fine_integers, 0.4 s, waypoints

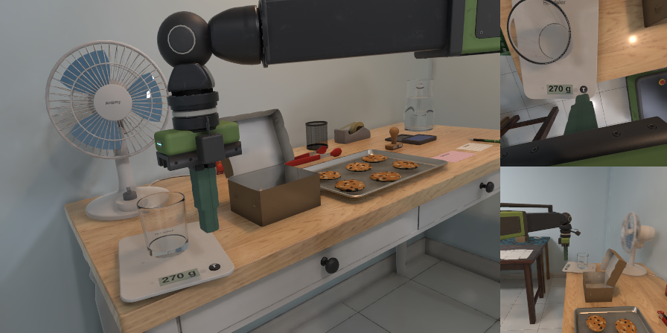R 442 603 95, 0 0 -100, 0 -100 0, 0. Camera -15 811 308, 82 -52 -26, -55 -83 -9
44218,60293,9504,31411,16,-20,0

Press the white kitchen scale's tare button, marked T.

44244,60247,10503,31415,15,-20,17
